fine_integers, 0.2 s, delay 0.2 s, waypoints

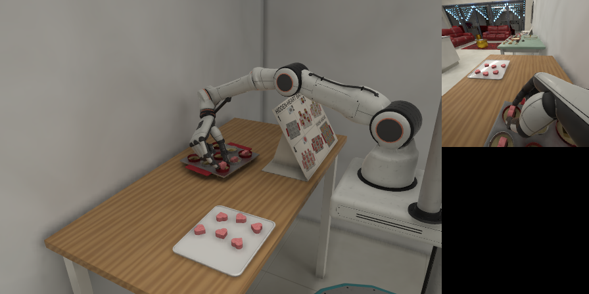R 646 41 929, -57 8 -81, 15 99 -1, 18, tips 22 39 176, 22 93 178, 9 63 97, -14 59 86, -30 57 78. Base. Camera -13 1084 1558, 48 -77 -42, -86 -51 -4
64583,4078,92895,-1983,-25147,-529,1798,2210,3861,17637,2155,9311,17807,935,6267,9731,-1384,5858,8632,-3017,5699,7779,0,0,0

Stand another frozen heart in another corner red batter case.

64486,4343,93922,-1995,-25208,-450,3422,2110,2549,17627,2171,10439,17811,935,6267,10031,-1384,5758,8982,-3017,5599,7979,65,-45,0
